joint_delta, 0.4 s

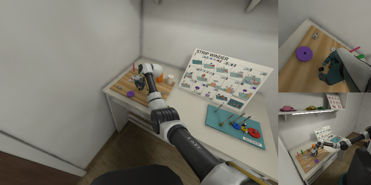R joints 55 -6 52 18 -74 -37, 684 -103 32, 0 0 -100, 76 65 0, 13, tips 15 27 124, 15 66 125, 6 43 74, -10 40 66, -21 39 60. Torso joints 317. Base. Head -8 43. Camera 103 -14 598, 68 -10 -72, -14 -99 1

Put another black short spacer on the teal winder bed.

R499500488501514495499t500500500i500500499m500499499r500500500l500500499 B500500500
